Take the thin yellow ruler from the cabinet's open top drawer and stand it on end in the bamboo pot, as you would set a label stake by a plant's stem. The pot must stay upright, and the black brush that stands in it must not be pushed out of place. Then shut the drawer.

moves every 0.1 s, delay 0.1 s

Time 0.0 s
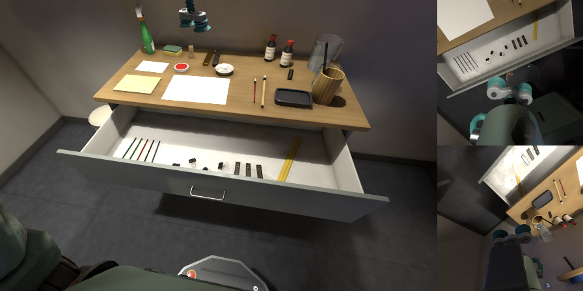C551 R608523332498599515420490558040e592496258 L489533353511599500567492426040e450492282

hold
R499500505501502501500
R498499513504506503500e494500504
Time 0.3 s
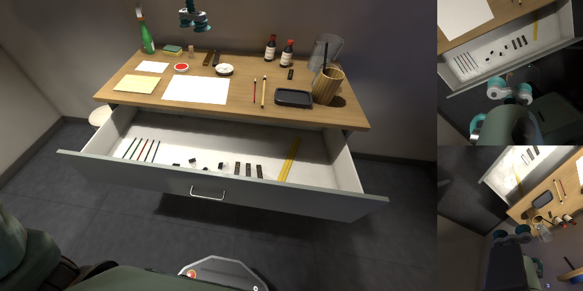C551 R608523332498599515420489559040e592496259 L489533353511599500567492426040e450492282

R497500521507510504500e491500507
R497501528509513505500e489501511
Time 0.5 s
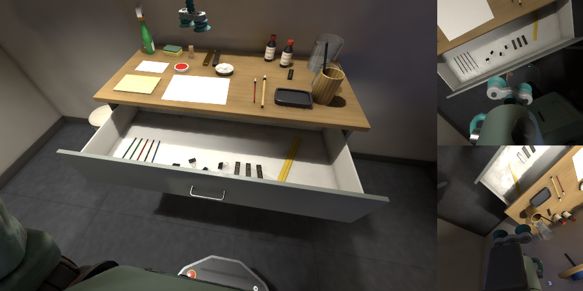C551 R608523337496598520425484564040e590496260 L489533353511599500567492426040e450492282

R498502531511514505500
R499502533512515505500
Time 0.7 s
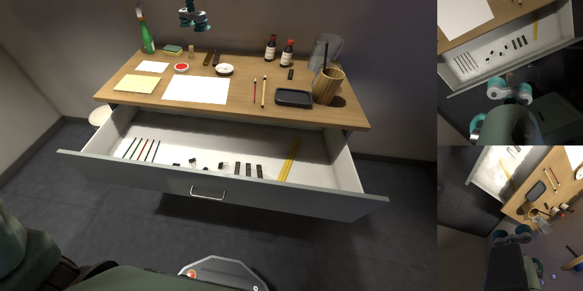C551 R607524343494596527432476570040e588496263 L489533353511599500567492426040e450492282

R500504532513515504500
R502505531513514503500
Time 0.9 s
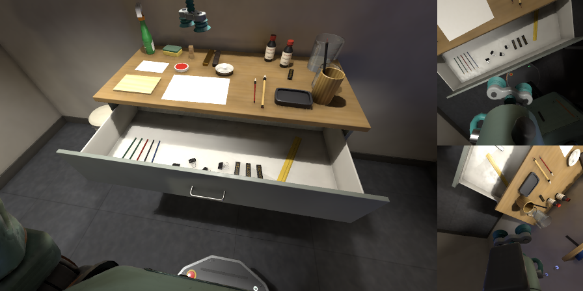C551 R607524350495593536441468574040e584496266 L489533353511599500567492426040e450492282

R503507530514514502500
R504509529514514502500
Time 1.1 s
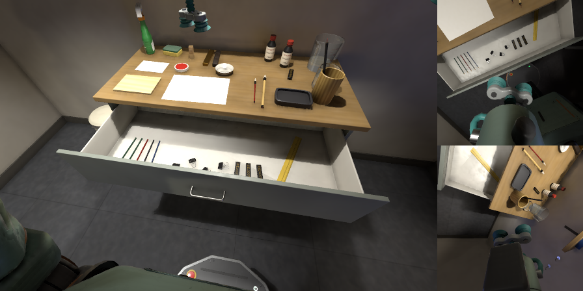C551 R608526356497589545449460576040e579497268 L489533353511599500567492426040e450492282

R506511528514515501500
R509514527514515501500
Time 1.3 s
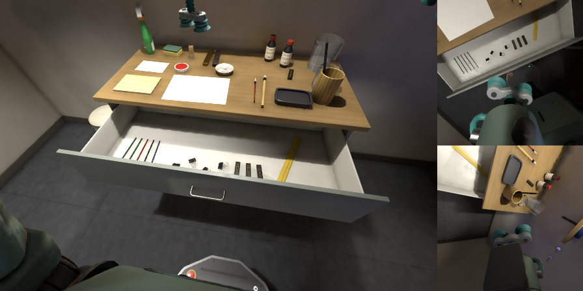C551 R609528362501585553458452577040e573497271 L489533353511599500567492426040e450492282

R511517525514514500500
R512520523514514500500
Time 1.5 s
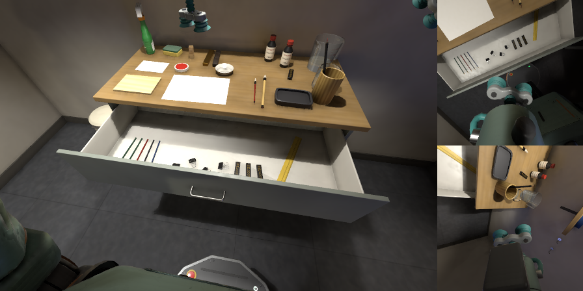C551 R611532368506579561466444576040e568498273 L489533353511599500567492426040e450492282

R514524522514515500500
R515528520514515500500
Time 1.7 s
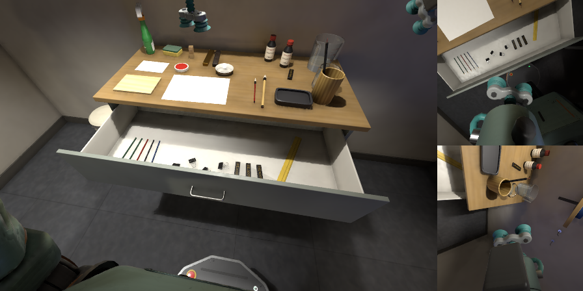C551 R614536373512573567474437573040e563500276 L489533353511599500567492426040e450492282

R515535517513514501500
R516542514512515502500
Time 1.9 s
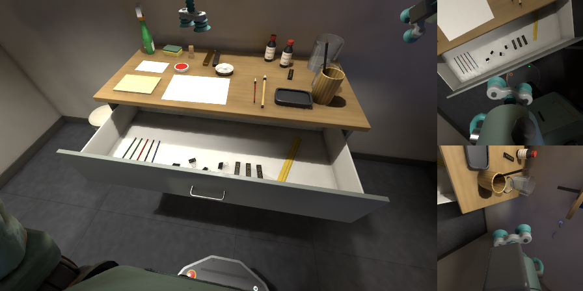C551 R617543376518567572482430569040e559502280 L489533353511599500567492426040e450492282

R514549508510514504500
R510554502507512505500
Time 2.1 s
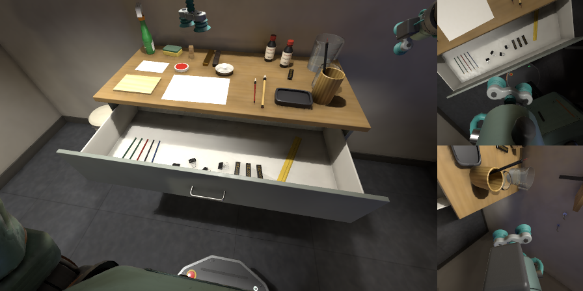C551 R620553379524562575491425565040e557505283 L489533353511599500567492426040e450492282

R505556496503510507500e502509511
R501555491500508509500e509505506
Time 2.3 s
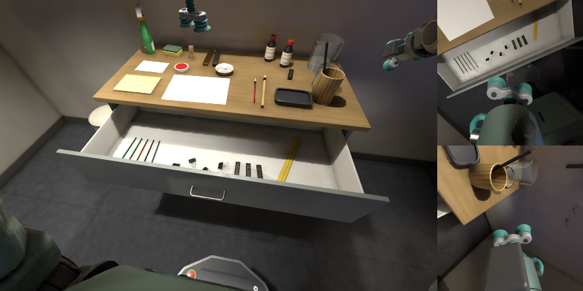C551 R621565378526561575500423563040e557508286 L489534353511599500567492426040e450492281

R496553486497507510500e507505506
R491553483495506510500e503508508
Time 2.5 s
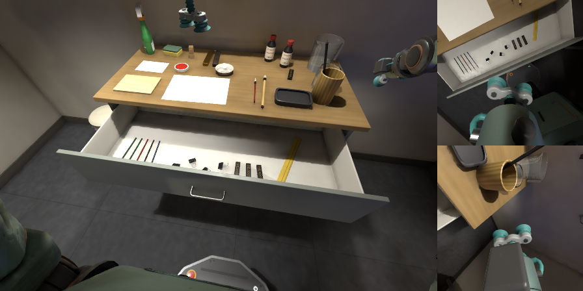C551 R620577376525564572509424564040e559509287 L489533353511599500567492426040e450492282

R487551482492505510500
R484551480490504510500
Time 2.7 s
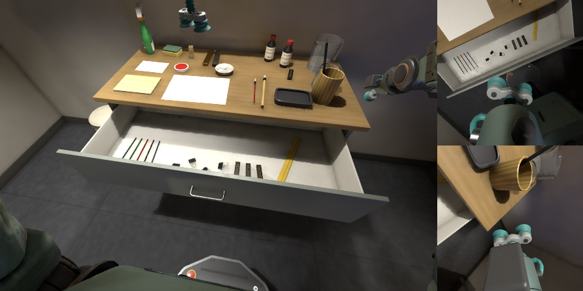C551 R618587372523569568516428568040e559510289 L489533353511599500567492426040e450492282

R482548480488504510500
R479547479487504510500
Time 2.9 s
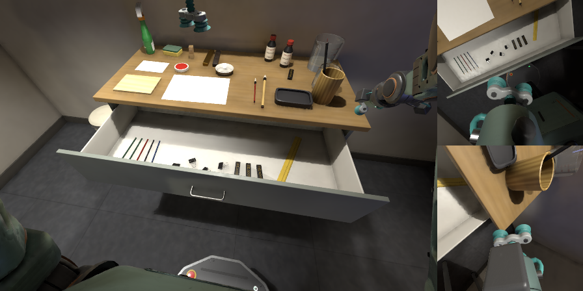C551 R614598368520576562523435573040e559512291 L489533353511599500567492426040e450492282

R477546481486504509500
R475546483485504509500
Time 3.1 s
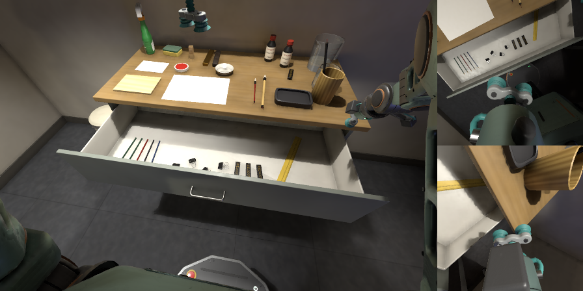C551 R610608364516583553530444578040e559515293 L489533353511599500567492426040e450492282

R472546486484504508500e506512511
R470546490483504508500e507515512
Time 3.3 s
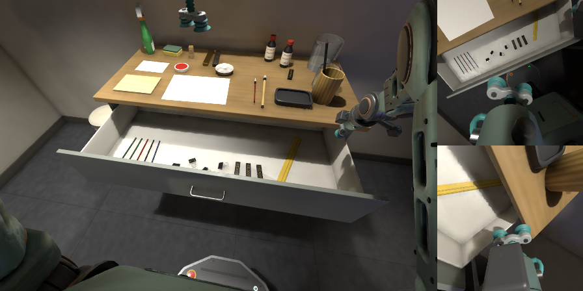C551 R604618361512589543535455582040e560518295 L489534353512599500567492426040e450492282

R469545494483505508500e503522516
R468546499484505507500e499528519
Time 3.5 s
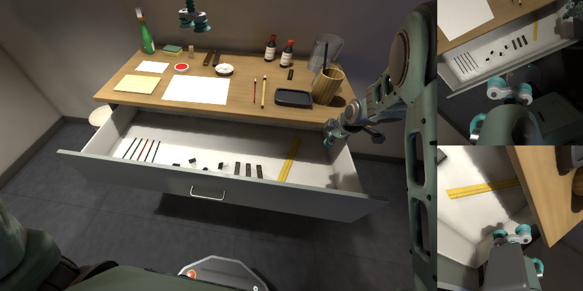C551 R597627360508595531540468586040e560522299 L489533353511599500567492426040e450492282

R467544504485504505500
R467544506485504505500
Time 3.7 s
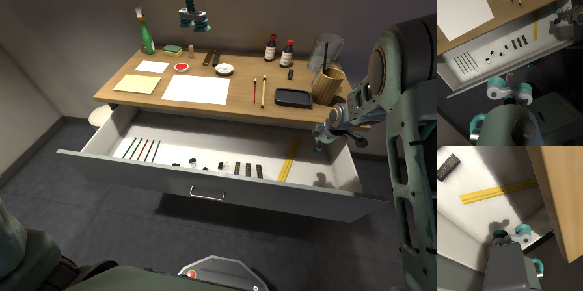C551 R590637360505598520544480587040e560529303 L489534353511599500567492426040e450492282

R469543508486504504500
R473542510488504504500
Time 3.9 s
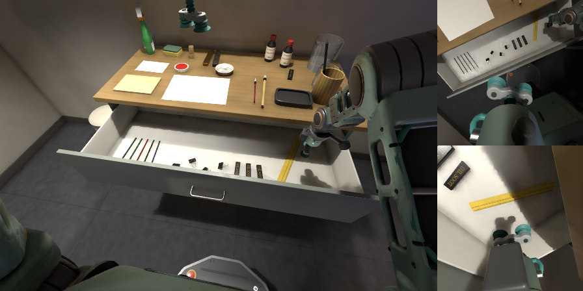C551 R584646362503600510547490588040e560537307 L489534353512599500567492426040e450492282

R479537508491503503500
R487528505495501502500
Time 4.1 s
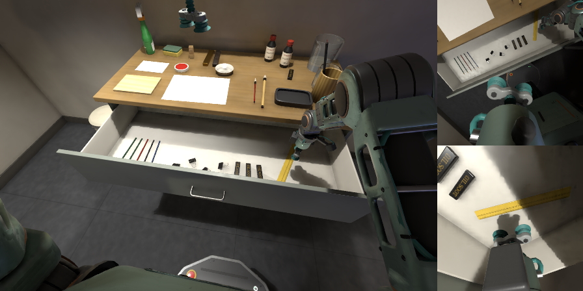C551 R579654364500600502549498587040e561545310 L489534353511599500567492426040e450492281

R494517503498500501500
hold
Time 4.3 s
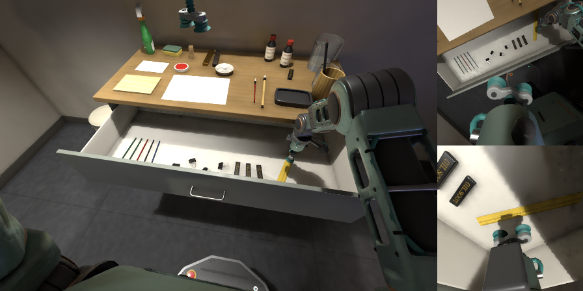C551 R578659364500600500549500587040e561549312 L489534353511599500567492426040e450492281

hold
hold
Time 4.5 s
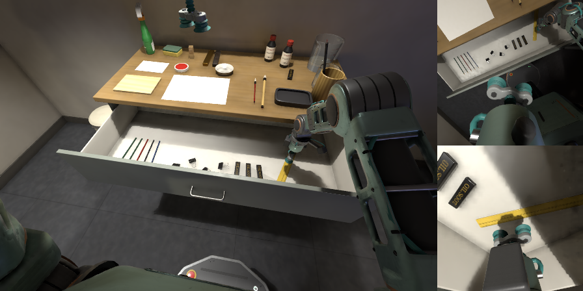C551 R578659365499600500549500587040e562549312 L489534353512599500567492426040e450492282

hold
R501511500500500500460
R502523499
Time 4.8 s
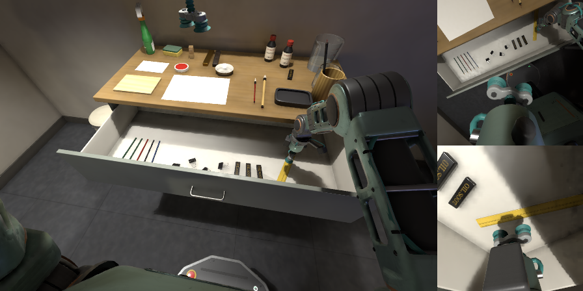C551 R578659365499600500549500587040e562551312 L489534353512599500567492426040e450492282

R503531499
R503532500
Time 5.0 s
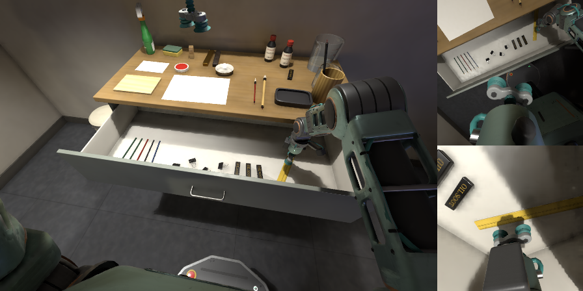C551 R578665364500600500549500587000e563556313 L489534353512599500567492426040e450492282

R502529500
R501523500
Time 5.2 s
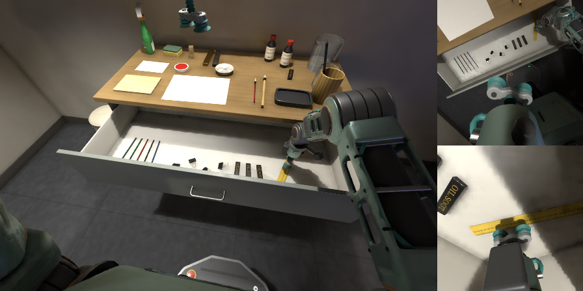C551 R579672364499600500549501587000e564561314 L489534353511599500567492426040e450492282

R500516500
R500511500
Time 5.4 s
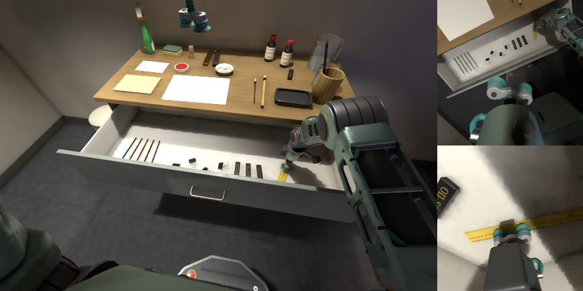C551 R579676365499600500549501587000e564565315 L489534353511599500567492426040e450492282

hold
hold
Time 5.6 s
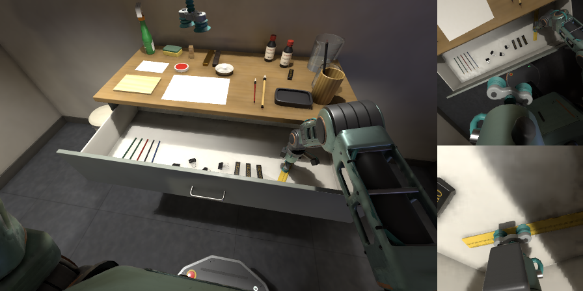C551 R579678365500600500550500587000e564566315 L489534353512599500567492426040e450492282

hold
R500491499
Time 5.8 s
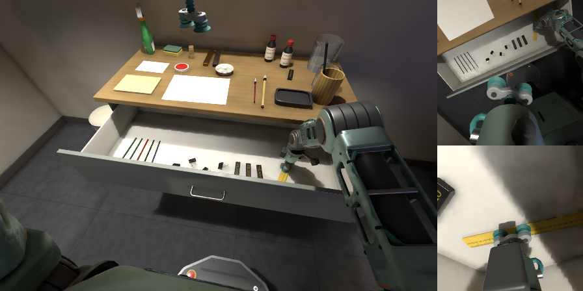C551 R579678365500600500550500587000e565566315 L489534353512599500567492426040e450492282

R499477498500502501500
R498461493501506503500
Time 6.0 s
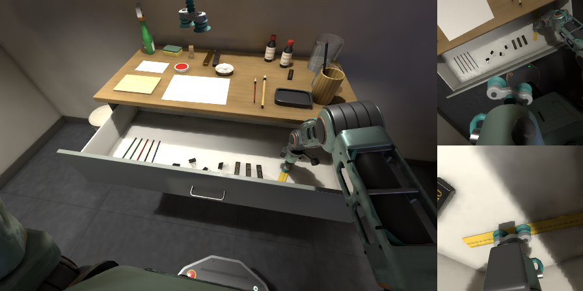C551 R579675364500600500550500587000e564561314 L489534353511599500567492426040e450492281

R496453487502510505500
R495454482503513507500
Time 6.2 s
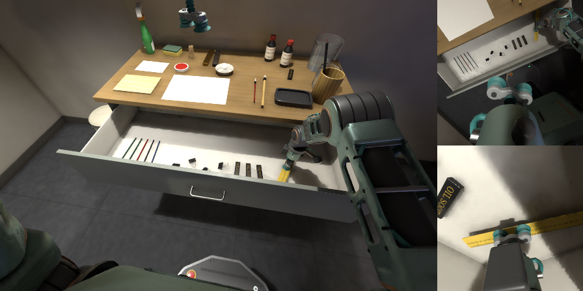C551 R578666362497600502555500584000e564551312 L489534353512599500567492426040e450492281

R494459480503515509500
R494463480503516510500
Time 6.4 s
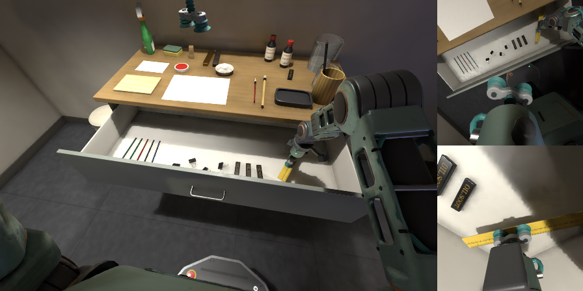C551 R577657359492600505562501578000e566541309 L489534353512599500567492426040e450492282

R495465481503517510500
R495466483503517510500
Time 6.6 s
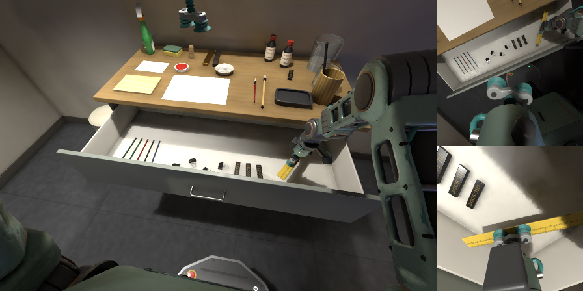C551 R576650355486599509571504570000e569532305 L489534353512599500567492426040e450492282

R496466484503516511500
R497466487502516511500
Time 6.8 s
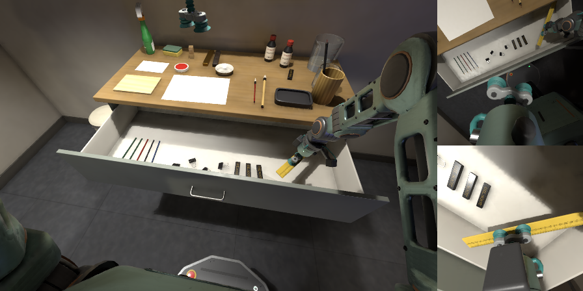C551 R575642351480597514579507561000e573525300 L489534353512599500567492426040e450492282

R499466490502516511500
R500465494502516511500
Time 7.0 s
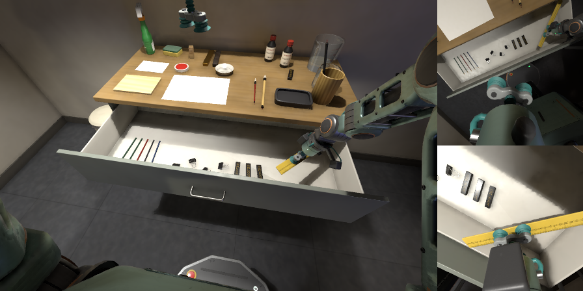C551 R574635348475595518585513551000e577519295 L489534353512599500567492426040e450492282

R501464497502515511500
R503462502502515512500
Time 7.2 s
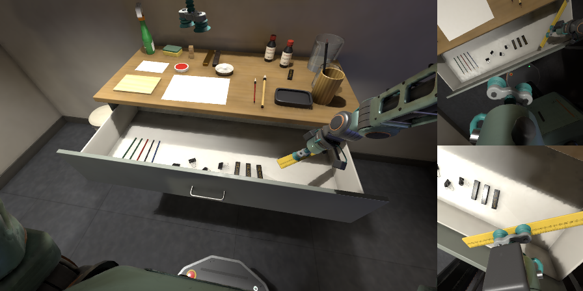C551 R574628347469592523589519542000e581514290 L489534353512599500567492426040e450492282

R504460506501515513500
R506460510501514513500
